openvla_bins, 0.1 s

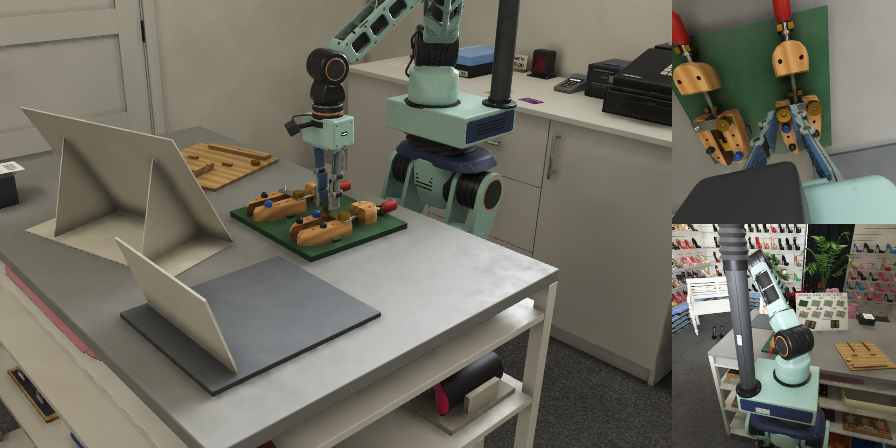R -17 -55 1518, 0 92 40, 69 29 -66, 24. Base. Camera 638, 1 -92 -40

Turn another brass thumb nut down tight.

128 128 128 128 127 128 63 128 128 128
